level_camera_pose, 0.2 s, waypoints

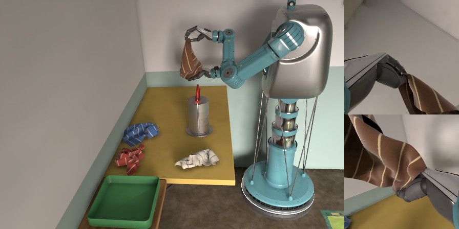R 56 676 1662, -85 42 -33, -47 -33 82, 0, tips 15 42 123, 21 52 125, 5 53 124. L 56 415 1602, -86 50 12, 50 86 -7, 0, tips 16 -42 122, 21 -56 124, 4 -57 124. Base. Camera 865, -4 48 87, 100 8 0
R514669665415542467453467582000t500500500i500500500m500500500 L514604650414550512550586493000t500500500i500500500m500500500 B500500500

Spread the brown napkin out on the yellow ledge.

R515666669416546470449455574000t501510496i499492497m499498499 L514605648415550517549587490000t500495498i500505498m500502499
